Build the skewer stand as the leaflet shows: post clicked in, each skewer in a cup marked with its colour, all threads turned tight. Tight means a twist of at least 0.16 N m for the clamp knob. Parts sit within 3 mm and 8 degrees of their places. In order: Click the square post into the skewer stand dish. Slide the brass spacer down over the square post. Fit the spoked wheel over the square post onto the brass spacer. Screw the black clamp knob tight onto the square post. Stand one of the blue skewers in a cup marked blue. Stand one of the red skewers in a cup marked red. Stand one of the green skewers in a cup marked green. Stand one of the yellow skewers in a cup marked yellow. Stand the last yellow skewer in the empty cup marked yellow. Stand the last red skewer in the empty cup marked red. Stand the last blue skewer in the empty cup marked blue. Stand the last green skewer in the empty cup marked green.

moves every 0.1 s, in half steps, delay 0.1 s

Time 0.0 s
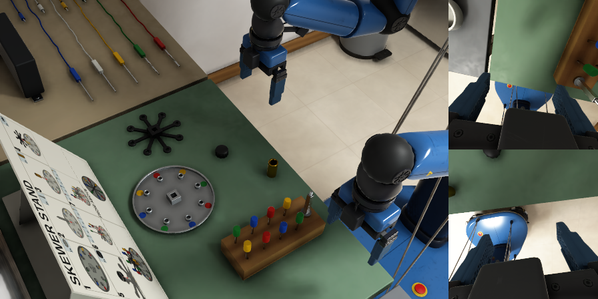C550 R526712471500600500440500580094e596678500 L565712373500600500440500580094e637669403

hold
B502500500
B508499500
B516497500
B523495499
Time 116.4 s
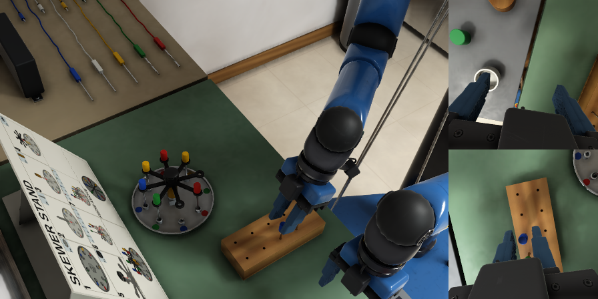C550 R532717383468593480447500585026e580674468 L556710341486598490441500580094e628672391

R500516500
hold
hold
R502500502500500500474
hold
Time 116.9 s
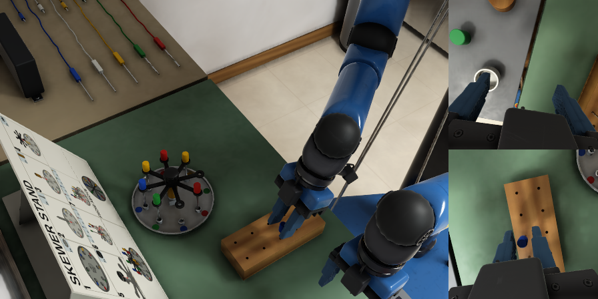C550 R532719383468593480447500585026e581674468 L556710341486598490441500580094e628672391

hold
hold
hold
hold
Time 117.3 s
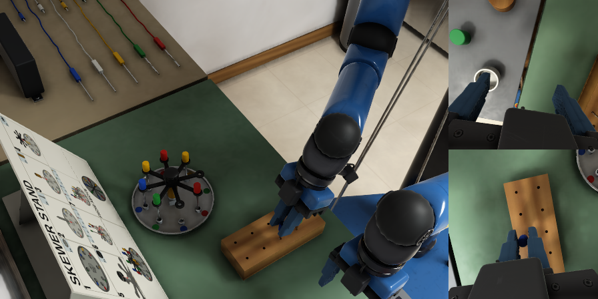C550 R532719383468593480447500585013e581674468 L556710341486598490441500580094e628672391

hold
R500498500
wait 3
R500482500
R500464500
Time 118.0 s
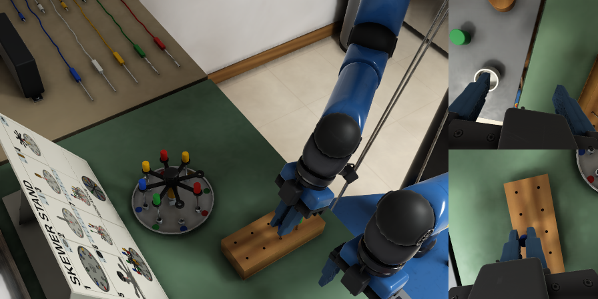C550 R532718383468593480447500585012e581674468 L556710341486598490441500580094e628672391

R500452500
R496450502
R479460506
R455474512
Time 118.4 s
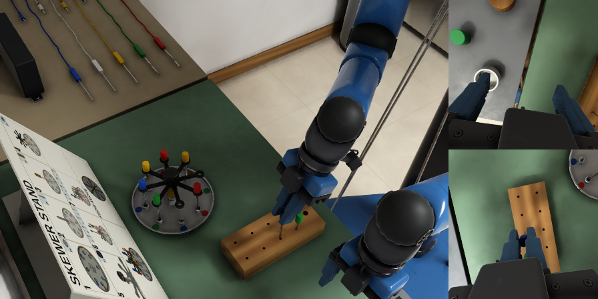C550 R531708383468593480447500585012e580673467 L556710341486598490441500580094e628672391

R432480519
R414480527500502500500
R406480529
R404478528500502500500
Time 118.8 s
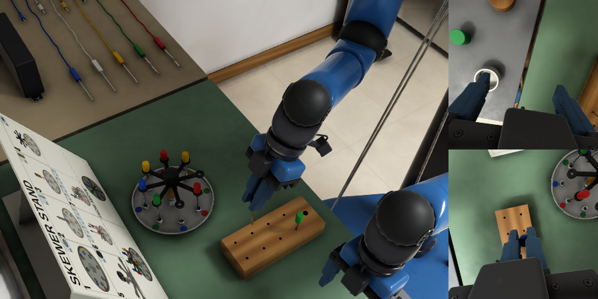C550 R512703388468593480447500585012e572671465 L556710341486598490441500580094e628672391

R402478528500504500500
R404476528
R410480527
R420484524500502502500
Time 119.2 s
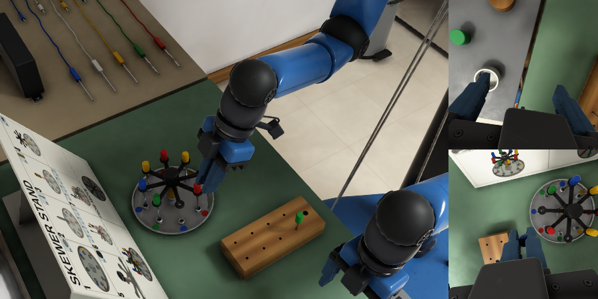C550 R494699393468593481449501586012e564668463 L556710341486598490441500580094e628672391

R443498518
R469510511
R486508505
hold
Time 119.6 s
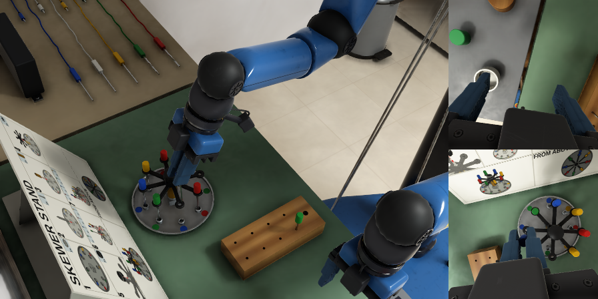C550 R483699397468593481449500586012e557665462 L556710341486598490441500580094e628672391

hold
hold
hold
R498508500
R498518500
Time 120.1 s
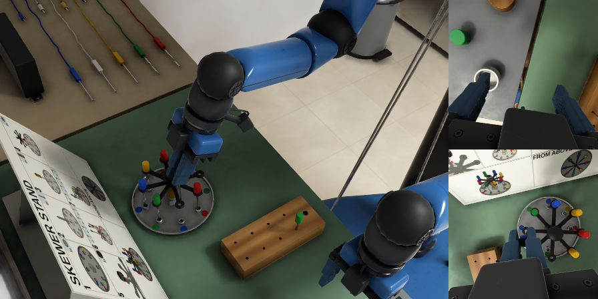C550 R483699397467593481449500586012e557665462 L556710341486598490441500580094e628672391

R498528500
R500534500
R502546502
R502552500
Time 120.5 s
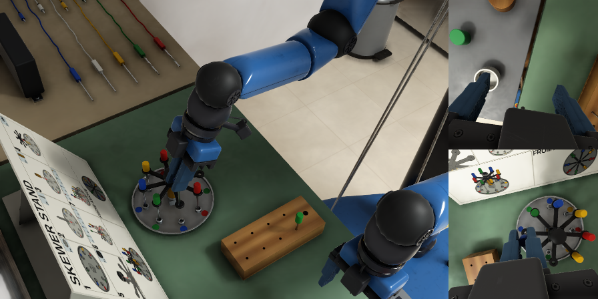C550 R482705397468593481450500586012e558665463 L556710341486598490441500580094e628672391

R500548500
R500538500
R500528502
R502520502
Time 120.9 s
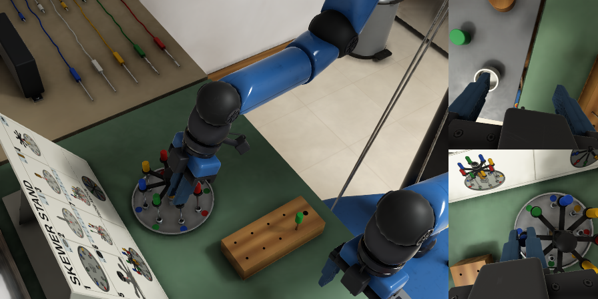C550 R482716397468593481450500586012e559666464 L556710341486598490441500580094e628672391

R502510500
hold
hold
R500498500500500500514
hold
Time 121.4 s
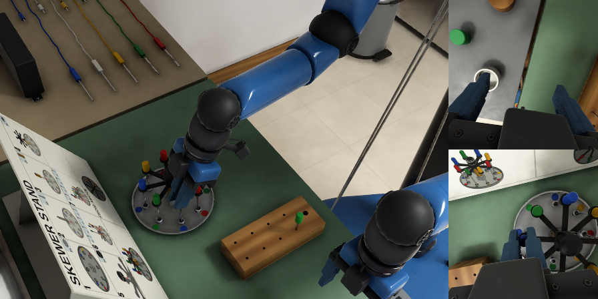C550 R482718397467593481450500586012e559666464 L556710341486598490441500580094e628672391

hold
R500500502
hold
hold
hold
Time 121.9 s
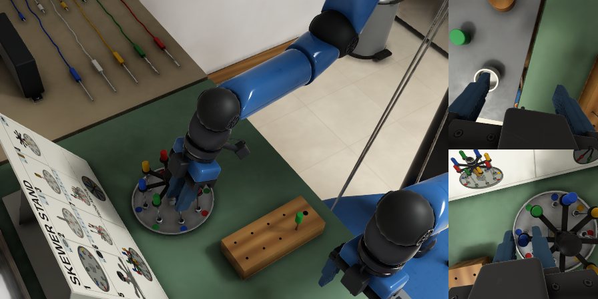C550 R482718397467593481450500586026e559666464 L556710341486598490441500580094e628672391

hold
R500484500
R504468500
R524464496500498500500
R550472493
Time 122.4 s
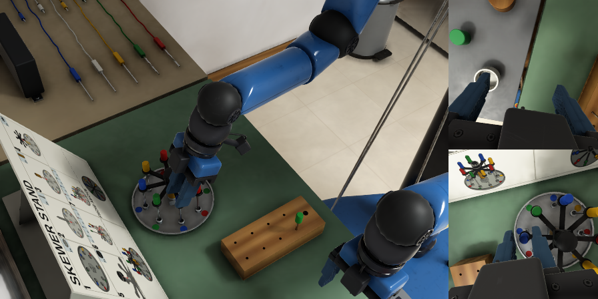C550 R484713396468593481449500586026e560667464 L556710341486598490441500580094e628672391

R579484488500498500500
R601494484500496500500
R609498483500496500500
R611498483500496500500
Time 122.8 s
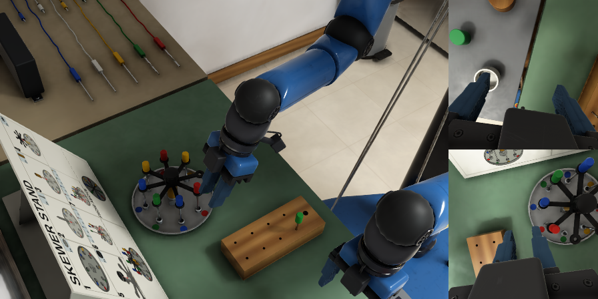C550 R505711394468593480447500585026e571672468 L556710341486598490441500580094e628672391

R611500483500496498500
R611500483500496498500
R607500483500496500500
R597500484500496500500
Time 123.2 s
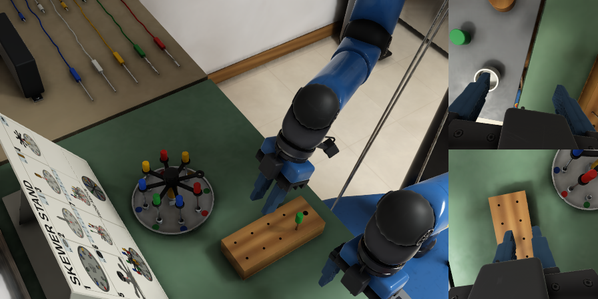C550 R529711390468592479445500583026e581675473 L556710341486598490441500580094e628672391

R573500487
R548502493502498498500
R522502496
hold
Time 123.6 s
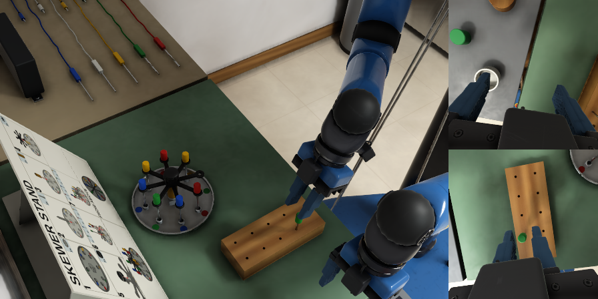C550 R540711388469593479443500582026e584676474 L556710341486598490441500580094e628672391

R500500500
hold
R502502500
R500516500
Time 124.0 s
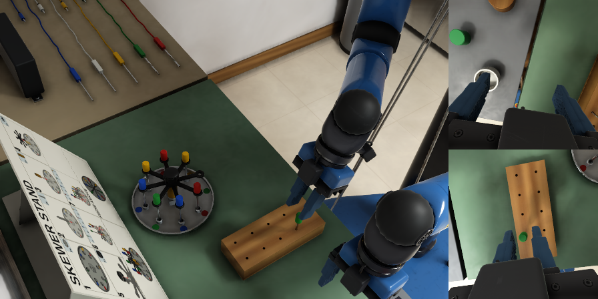C550 R540711388469593479443500582026e584676474 L556710341486598490441500580094e628672391

R500532500
R498536500
R500528500
R500516500
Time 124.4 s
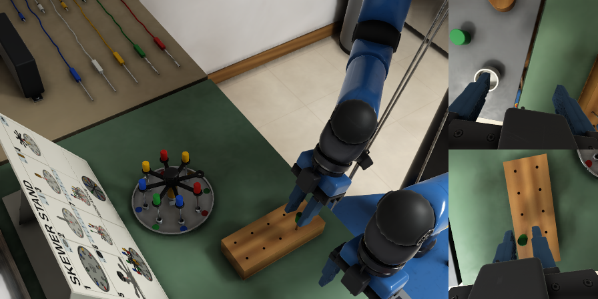C550 R540718388470593479443500582026e584676475 L556710341486598490441500580094e628672391

hold
hold
R500498500498500500474
hold
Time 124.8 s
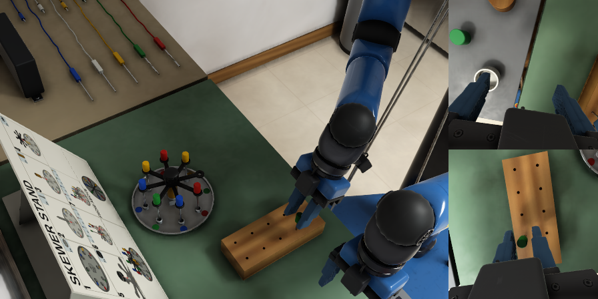C550 R540719388469593479443500582026e585676475 L556710341486598490441500580094e628672391

hold
hold
hold
hold
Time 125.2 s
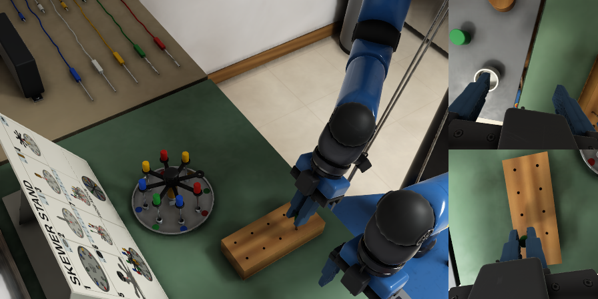C550 R540719388469593478443501582012e585676475 L556710341486598490441500580094e628672391

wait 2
R502482500
R500462500
R500450502
R496448504
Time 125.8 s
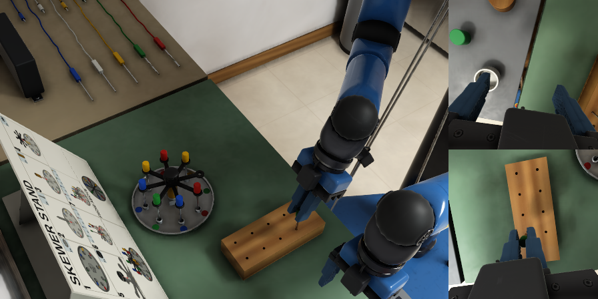C550 R540712388469593478443501582012e584676474 L556710341486598490441500580094e628672391

R475462515
R452476527
R430482541
R415480551502502502500
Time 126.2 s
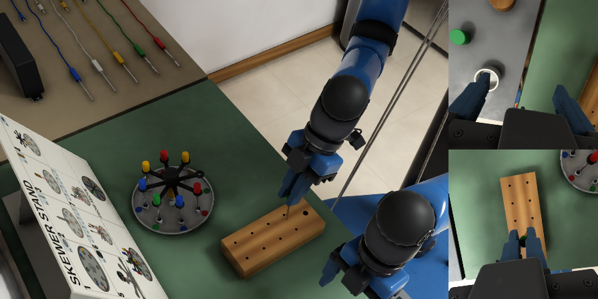C550 R531705394470593478443501582012e582676475 L556710341486598490441500580094e628672391

R409478553
R409478553500502500500
R411478551500504500500
R411478551
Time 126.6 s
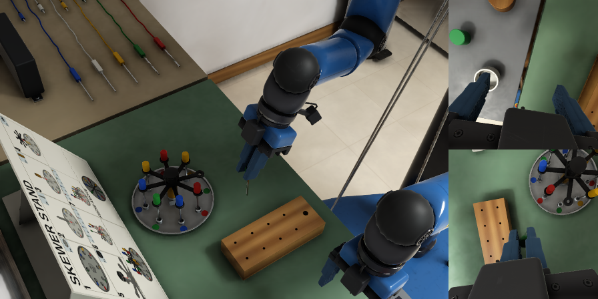C550 R513701404470593479444501583012e577675475 L556710341486598490441500580094e628672391

R415480551
R422486546
R443500534500502502500
R468510519
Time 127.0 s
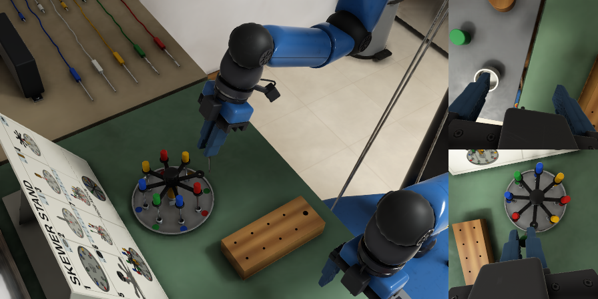C550 R494698414469593479445500584012e568673475 L556710341486598490441500580094e628672391

R487508509
hold
hold
hold
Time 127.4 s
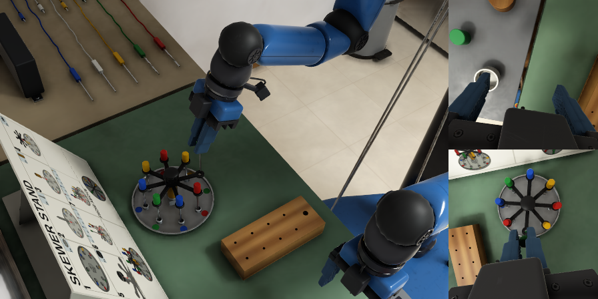C550 R492699416468593480446500584012e568673476 L556710341486598490441500580094e628672391

R498506500
R496512498
R498512500
R500510500
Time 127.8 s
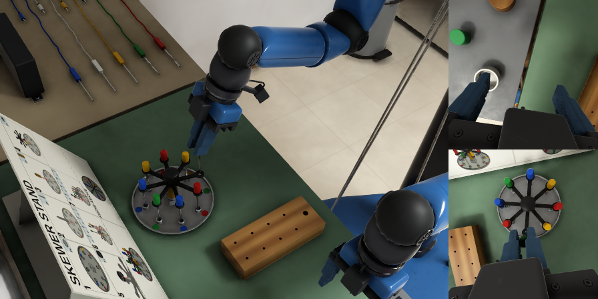C550 R491701415468593480446500584012e568673476 L556710341486598490441500580094e628672391

R500506500
hold
hold
R500514500
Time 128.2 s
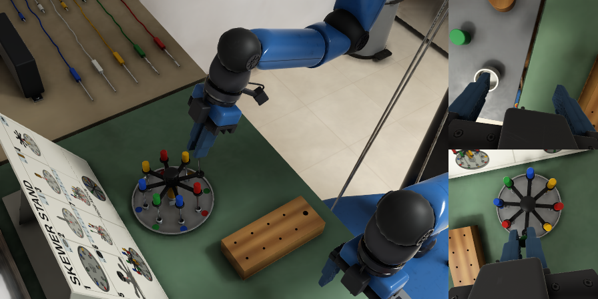C550 R491702415468593480446500584012e568673476 L556710341486598490441500580094e628672391

R500530502
R502546502
R500552502
R500546500
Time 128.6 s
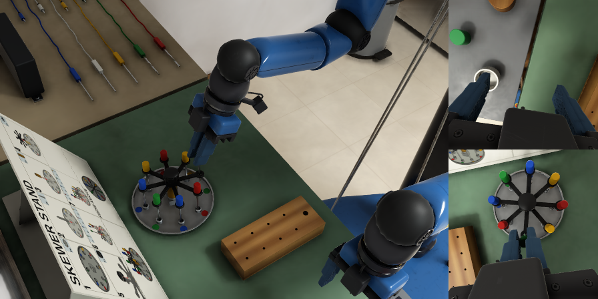C550 R491710416469593480446500584012e569674477 L556710341486598490441500580094e628672391

R500538500
R502528500
R502518502
R500510502
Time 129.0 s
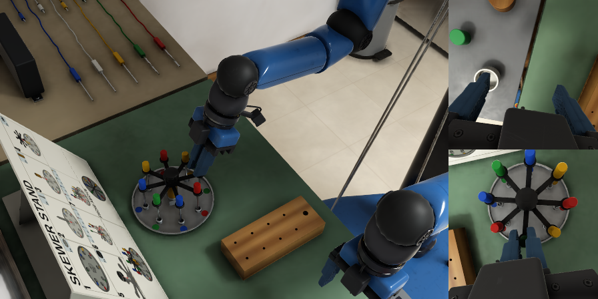C550 R491718416468593480446500584012e570674478 L556710341486598490441500580094e628672391

hold
hold
hold
hold
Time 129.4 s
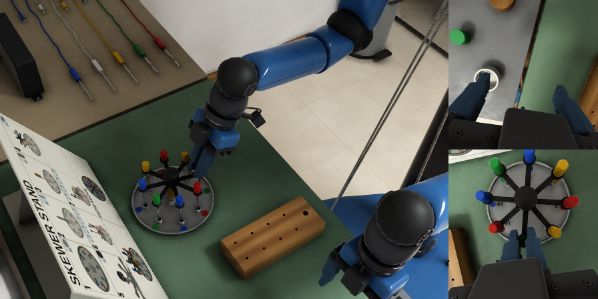C550 R491718416468593480446500584012e571675479 L556710341486598490441500580094e628672391

R500500500500500500514
hold
hold
hold
hold
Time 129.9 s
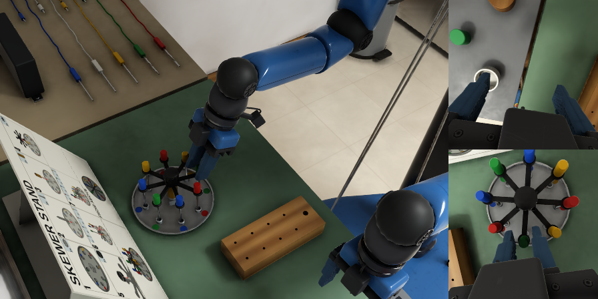C550 R491718416468593480446500584026e571675479 L556710341486598490441500580094e628672391

R502498500
hold
hold
R500500500
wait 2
R500486500
R500472500500500500533
R500474500
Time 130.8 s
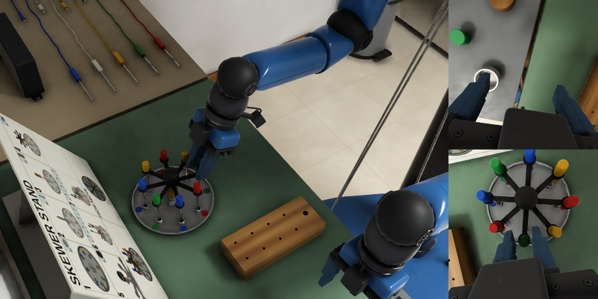C550 R491717416468593480446500584026e571675478 L556710341486598490441500580094e628672391

R504480504
R519476514
R535470529
R548468539
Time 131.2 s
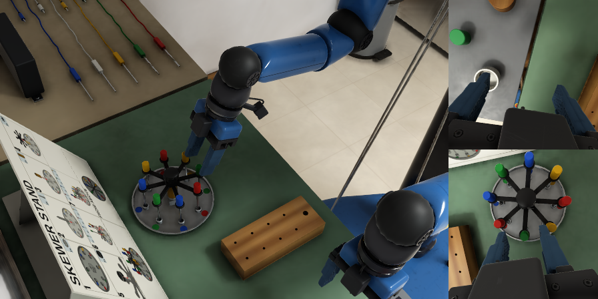C550 R494711418468593479446500584059e573676481 L556710341486598490441500580094e628672391

R554472543
R546482534
R528490521
R513498511
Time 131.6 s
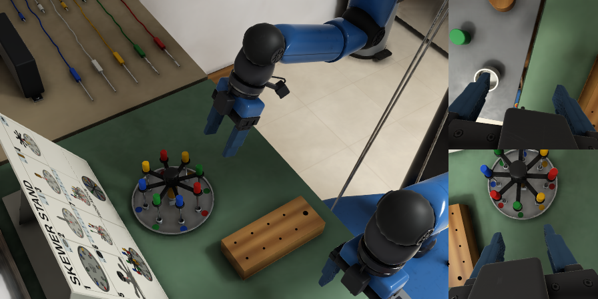C550 R503706425468592479446500584059e580678486 L556710341486598490441500580094e628672391

hold
hold
hold
hold
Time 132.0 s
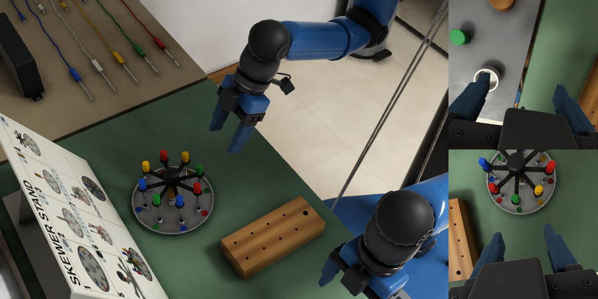C550 R505706427468593480446500584059e581678487 L556710341486598490441500580094e628672391

hold
hold
hold
hold
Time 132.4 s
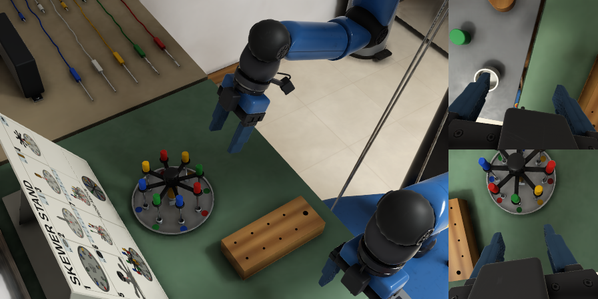C550 R505706427468593480446500584059e581678487 L556710341486598490441500580094e628672391

hold
hold
hold
hold
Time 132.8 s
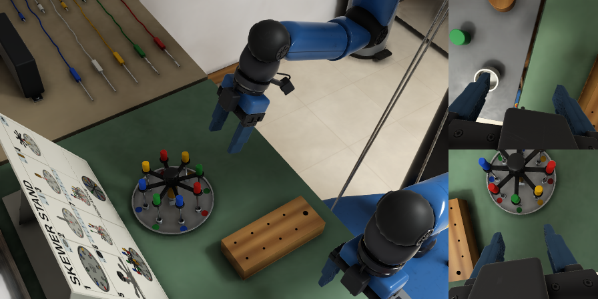C550 R505706427468593480446500584059e581678487 L556710341486598490441500580094e628672391

hold
hold
hold
hold
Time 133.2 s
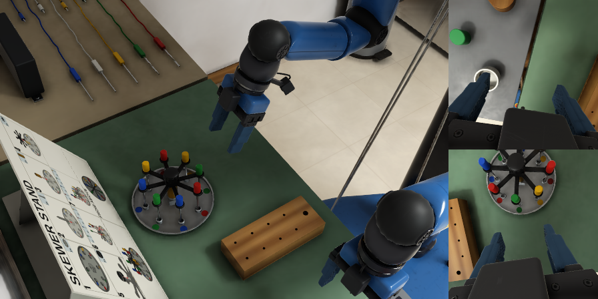C550 R505706427468593480446500584059e581678487 L556710341486598490441500580094e628672391

done
